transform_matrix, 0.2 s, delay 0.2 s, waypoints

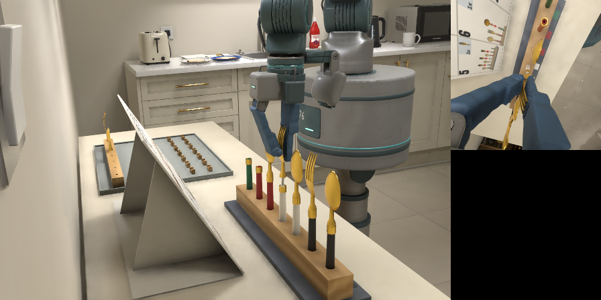R 458 471 187, 5 3 -100, -100 -1 -5, 6. Base. Camera 787 1184 444, -28 -91 -30, -95 31 -4
matrix: 0.012 -0.999 0.051 0.458 -0.999 -0.011 0.032 0.471 -0.031 -0.051 -0.998 0.187; gripper: 0.006
base: 0.000 0.000 0.000

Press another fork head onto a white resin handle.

matrix: 0.012 -0.999 0.051 0.458 -0.999 -0.011 0.032 0.471 -0.031 -0.052 -0.998 0.168; gripper: 0.000
base: 0.000 0.001 0.000
